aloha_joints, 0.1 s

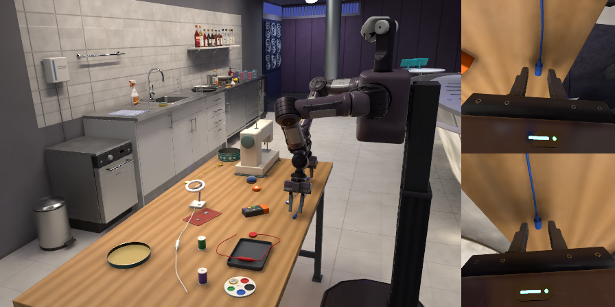R joints 89 20 -133 97 -72 -10 -98, 394 -227 833, -3 -42 -91, 100 -6 0, 34. L joints 87 20 -131 105 -74 -14 -91, 350 211 833, -2 41 -91, -100 -3 0, 33. Torso joints 804. Base. Camera 3 1638 1531, 39 -87 -29, -92 -40 -3
[1.520, 0.343, -2.291, 1.827, -1.298, -0.249, -1.586, 0.30, 1.556, 0.352, -2.316, 1.699, -1.253, -0.173, -1.705, 0.31, 0.804, 0.000, 0.000, 0.000]

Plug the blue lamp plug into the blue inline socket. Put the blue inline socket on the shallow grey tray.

[1.497, 0.347, -2.310, 1.803, -1.271, -0.270, -1.606, 0.27, 1.533, 0.354, -2.332, 1.678, -1.227, -0.194, -1.726, 0.25, 0.804, 0.000, 0.000, 0.000]
